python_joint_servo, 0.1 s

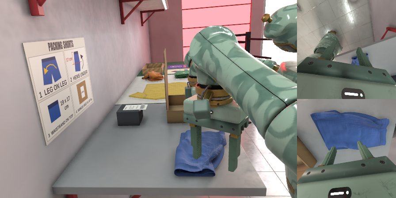R joints 132 32 -94 118 -103 107 -134, 451 -95 123, 1 1 -100, -9 100 1, 66. L joints 132 62 -81 125 -116 138 -105, 418 266 182, 0 1 -100, 87 -50 -1, 66. Torso joints 146. Base. Camera 447 677 435, 22 -93 -29, -98 -21 -7
right.servo_j([2.301, 0.556, -1.639, 2.051, -1.802, 1.861, -2.341])
right.gripper.move(0.066)
left.servo_j([2.299, 1.089, -1.405, 2.180, -2.020, 2.405, -1.831])
left.gripper.move(0.066)
torso.move(0.146)
base.move(0.000, 0.000, 0.000)

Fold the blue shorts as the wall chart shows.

right.servo_j([2.253, 0.561, -1.664, 2.078, -1.842, 1.817, -2.304])
left.servo_j([2.298, 1.088, -1.405, 2.179, -2.020, 2.405, -1.830])
